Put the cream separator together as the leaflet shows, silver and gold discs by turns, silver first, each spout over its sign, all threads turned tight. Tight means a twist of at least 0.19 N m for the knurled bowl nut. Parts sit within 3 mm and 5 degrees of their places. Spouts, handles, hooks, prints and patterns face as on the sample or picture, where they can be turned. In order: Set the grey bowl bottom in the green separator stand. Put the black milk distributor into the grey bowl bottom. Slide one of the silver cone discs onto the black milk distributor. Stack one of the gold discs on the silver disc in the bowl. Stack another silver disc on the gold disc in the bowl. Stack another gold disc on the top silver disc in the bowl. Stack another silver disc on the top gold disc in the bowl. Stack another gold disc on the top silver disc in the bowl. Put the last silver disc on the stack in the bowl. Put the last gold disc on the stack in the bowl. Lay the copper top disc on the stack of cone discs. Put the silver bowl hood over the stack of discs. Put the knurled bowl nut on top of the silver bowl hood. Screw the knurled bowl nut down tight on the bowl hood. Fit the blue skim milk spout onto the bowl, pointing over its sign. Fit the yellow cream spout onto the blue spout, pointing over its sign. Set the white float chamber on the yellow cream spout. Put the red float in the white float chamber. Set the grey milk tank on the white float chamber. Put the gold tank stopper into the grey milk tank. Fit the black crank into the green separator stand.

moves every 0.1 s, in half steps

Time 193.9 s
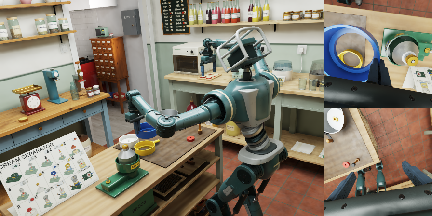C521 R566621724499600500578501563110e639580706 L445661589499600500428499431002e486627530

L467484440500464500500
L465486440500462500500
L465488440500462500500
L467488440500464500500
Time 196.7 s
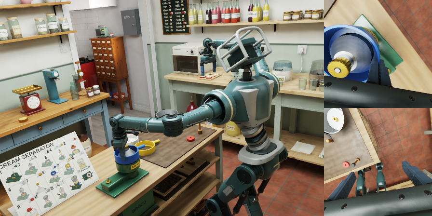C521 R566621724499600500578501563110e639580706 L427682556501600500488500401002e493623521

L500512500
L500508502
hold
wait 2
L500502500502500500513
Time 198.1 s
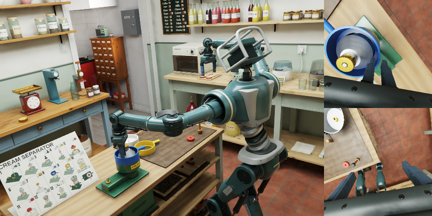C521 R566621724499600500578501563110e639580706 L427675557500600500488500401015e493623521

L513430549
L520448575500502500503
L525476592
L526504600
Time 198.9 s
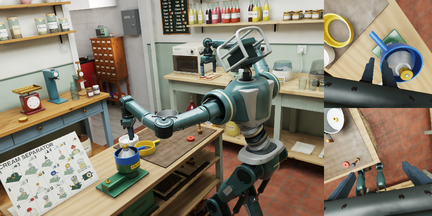C521 R566621724499600500578500563110e639580706 L437671593500600500486500401018e482631536

L523552589500502500500
L523558585
L521568581
L518574571502502500500
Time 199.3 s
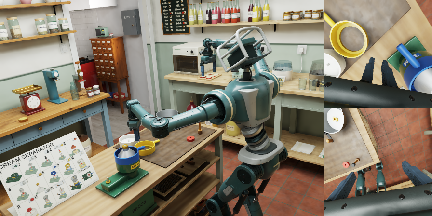C521 R566621724499600500578501563110e639580706 L442683612500600500485500401018e478636547

L513578553
L508572535
L505554518
L502534506
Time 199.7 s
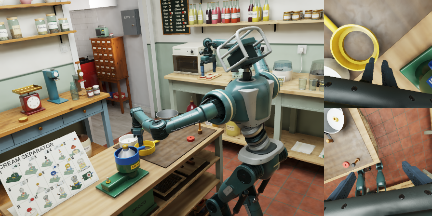C521 R566621724499600500578501563110e639580706 L444698621501600500484500401018e477642553

L500514500
L500504500
hold
hold
L502514500
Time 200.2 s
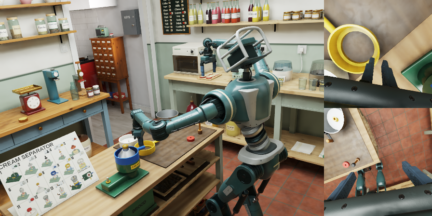C521 R566621724499600500578501563110e639580706 L444700621500600500484501401018e477643553

L504530498498500502500
L502538498
L500536500
L500528500
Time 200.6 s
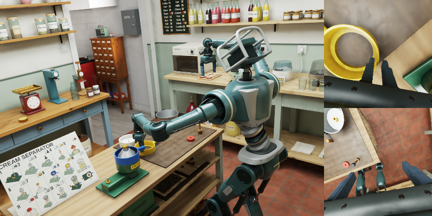C521 R566621724499600500578501563110e639580706 L444707621499600499484499401018e477645554

L500520500
L500510500
hold
hold
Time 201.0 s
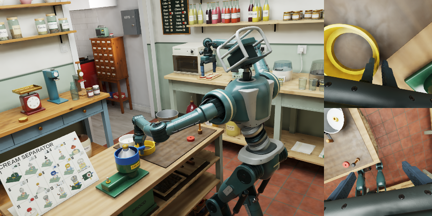C521 R566621724499600500578501563110e639580706 L444710621499600499484499401018e477646554

L500500500500500500482
hold
hold
hold
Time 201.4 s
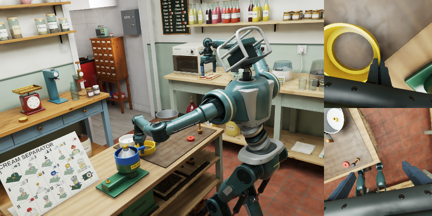C521 R566621724499600500578501563110e639580706 L444710621499600499484499401003e477646554

hold
hold
L500490500
L500472500
L500452500500508500500
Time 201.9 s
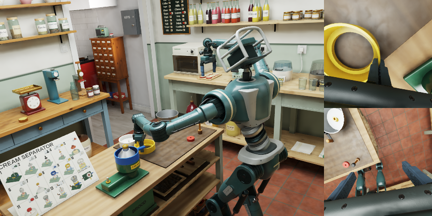C521 R566621724499600500578501563110e639580706 L444706621499600499483499401002e477645554

L500440498500522500500
L496434496502532500500
L494432492500536500500
L493432490500538498500
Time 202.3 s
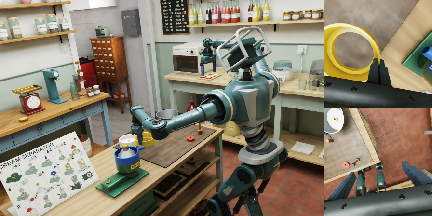C521 R566621724499600500578501563110e639580706 L444692619499600500460499408002e477641552

L493432488500538500500
L489434483500538500500
L485436479500538500500
L482438473500536500500
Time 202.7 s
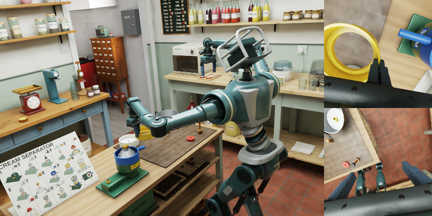C521 R566621724499600500578501563110e639580706 L441678615500600500436500423002e476637551

L480442469500538500500
L476448465500538500500
L472452458500538500500
L469458452500538500500
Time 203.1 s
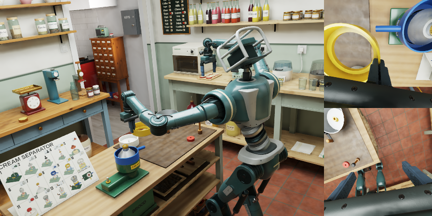C521 R566621724499600500578501563110e639580706 L435666607500600500417500445002e477633549

L467466450500538500500
L465472448500538500500
L463478446500538500500
L461482444500538500500
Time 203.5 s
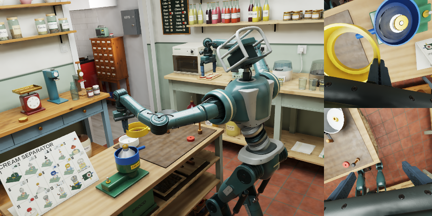C521 R566621724499600500578501563110e639580706 L427661596501600500404501471002e478631546

L461484444500538500500
L463488444500538502500
L461490442498538502500
L463494444498538500500
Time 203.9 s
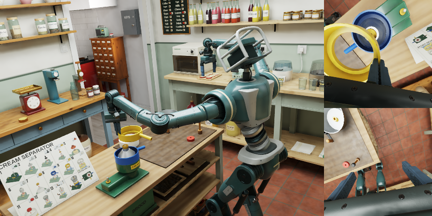C521 R566621724499600500578501563110e639580706 L420658585500600500400500495002e478629545

L465498450500536500500
L470506458500526500500
L480516469500512500500
L489516481498504502500
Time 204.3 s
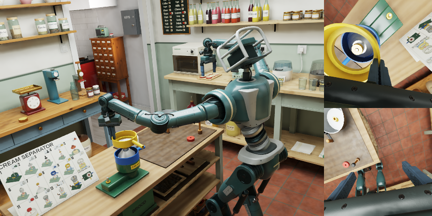C521 R566621724499600500578501563110e639580706 L414660575501600500401501514002e478629545

L494508492
L500502500500500500500
hold
hold
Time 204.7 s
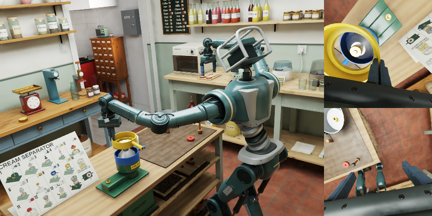C521 R566621724499600500578501563110e639580706 L413661575500600500401500515002e478629545

L500508502500498498500
L500518504
L500532502500498500500
L500540500
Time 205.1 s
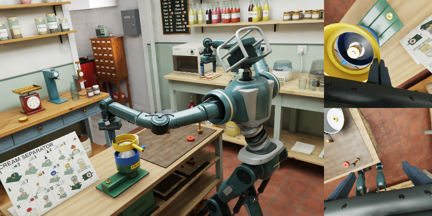C521 R566621724499600500578501563110e639580706 L413666575501600500401501513002e478630544

L500542500
L500536500
L500526500
L500518500
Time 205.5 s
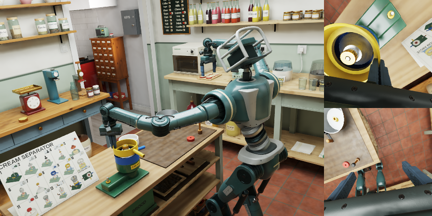C521 R566621724499600500578501563110e639580706 L413673575501600500401501513002e479631542

L500514500
L500512500
hold
hold
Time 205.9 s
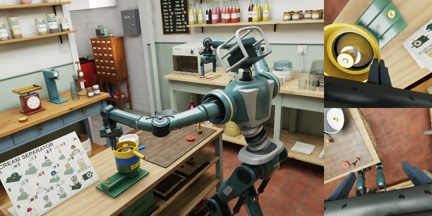C521 R566621724499600500578501563110e639580706 L413675575501600500401501513002e479632542

hold
L500500500502500500513
hold
L500500500500500500500
hold
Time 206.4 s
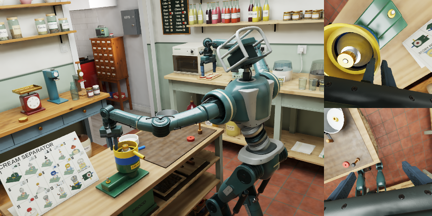C521 R566621724499600500578501563110e639580706 L413675575501600501401500513015e479632542

L500492500
L500476500
L502460508500498500500
L505452520500496500500
